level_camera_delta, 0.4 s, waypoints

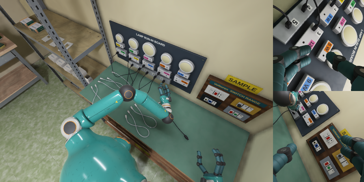R 298 765 120, 2 -7 100, 52 -85 -7, 79, tips 0 -48 146, 12 47 147, -12 48 147. L 130 795 561, -1 -4 100, -62 -79 -3, 26, tips 0 22 145, 12 -21 146, -12 -21 147. Base. Camera 1024, -6 83 55, 100 7 0

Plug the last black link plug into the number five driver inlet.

R500500500500500500501t500500500i500500500m500500500 L509503467490523497501t500499500i500500500m500500499 B500500500
